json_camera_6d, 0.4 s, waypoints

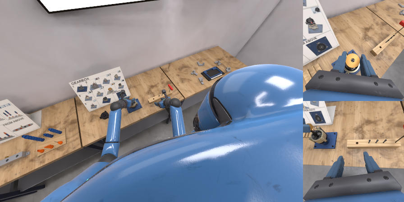R 64 6 861, -39 -5 92, 80 -52 31, 60. L -176 -18 870, 25 -26 93, 94 29 -17, 42. Base. Camera 881, 0 -51 -86
{"right": {"position": [0.064, 0.006, 0.861], "rotation": [-0.464, -0.851, -0.244, 0.795, -0.522, 0.308], "gripper": 0.060}, "left": {"position": [-0.176, -0.018, 0.870], "rotation": [0.222, -0.922, -0.318, 0.943, 0.286, -0.171], "gripper": 0.042}, "base": [0.000, 0.000, 0.000]}

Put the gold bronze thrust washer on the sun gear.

{"right": {"position": [0.064, 0.006, 0.861], "rotation": [-0.464, -0.851, -0.244, 0.795, -0.522, 0.308], "gripper": 0.060}, "left": {"position": [-0.175, -0.015, 0.875], "rotation": [0.222, -0.922, -0.318, 0.943, 0.286, -0.170], "gripper": 0.032}, "base": [0.000, 0.000, 0.000]}
